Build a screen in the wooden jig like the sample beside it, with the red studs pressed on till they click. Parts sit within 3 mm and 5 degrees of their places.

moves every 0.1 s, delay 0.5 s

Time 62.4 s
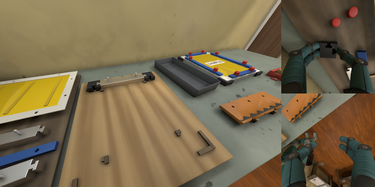C541 R623512261500600499598500481059t500461646i512538647m488538647e637438190 L345553281496600500599504485040t500529645i512472647m488472647e368440236 E512541

L502484500500501500500t500489497i500510498
L512475501500507500500t500489497m500509498
L524471502500515499500
L539477503500525499500t500489497i500509498
L552486504500533499500t500490497m500508498
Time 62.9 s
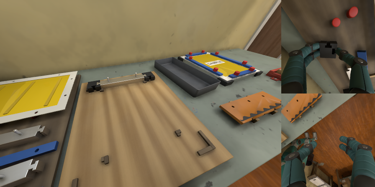C541 R623512261500600499598500481059t500461646i512538647m488538647e637438189 L345553281496600500599504485037t500527645i512472646m488473646e368439236 E512541

L559494504500538499500e503493495
L561498504500539499500t500489497i500510498m500509498
L561500503500539499500t500487496i500511497m500510497
L561500502499538499500t500488497i500510498m500509498
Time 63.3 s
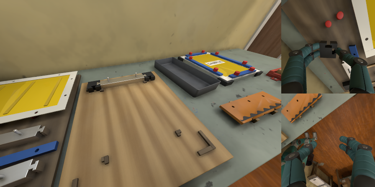C541 R623512261500600499598500481059t500461646i512538647m488538647e638438189 L350544282497600501597504475038t500527645i512472647m488473647e371432233 E512541

L561500502499538498500t500489497i500509498m500508498
L561500502499539498500
L561500500499539499500
L561500500500539499500
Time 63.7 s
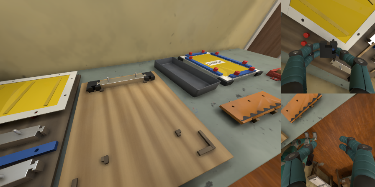C541 R623512261500600499598500481059t500461646i512538647m488538647e637438190 L374540284498600502571503429038t500528645i512472647m488473647e373427231 E512541

L561500499499538499500
L560500499499538499500
L561500499499539499500
L561500498499539499500
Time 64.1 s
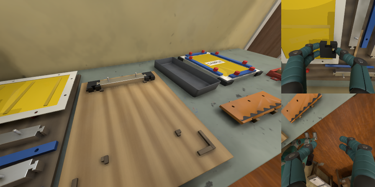C541 R623512261500600499598500481059t500461646i512538647m488538647e637438189 L400540285501600501520501402038t500528645i512472647m488473646e371433235 E512541

L561500497499538500500e528553550
L561501496499538500500e538546552
L561500495499539500500e548539551
L561501494499539500500
